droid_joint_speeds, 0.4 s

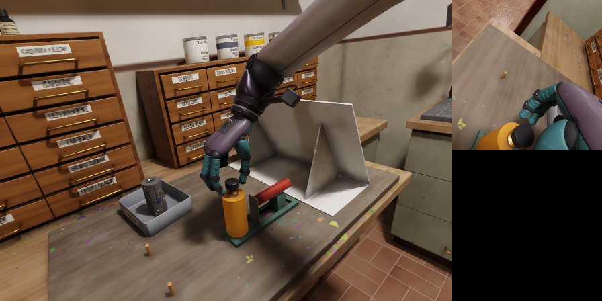R joints 26 23 24 97 32 62 -100, 495 61 1024, 0 0 -100, 15 99 0, 39, tips 15 20 124, 24 74 126, 6 74 125, -10 40 66, -21 39 59. Torso joints 657. Base. Camera 164 295 1266, 76 -53 -38, -61 -79 -11

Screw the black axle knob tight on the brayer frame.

[-0.29, 0.53, 0.26, -0.72, -0.86, 1.11, -1.10, 0.62, 0.000, 0.005, 0.000, 0.000, -0.007, 0.000, 0.000, -0.008, 0.000, 0.000, 0.000, 0.000, 0.000, 0.000, 0.000, 0.000, 0.000, 0.000, 0.000]
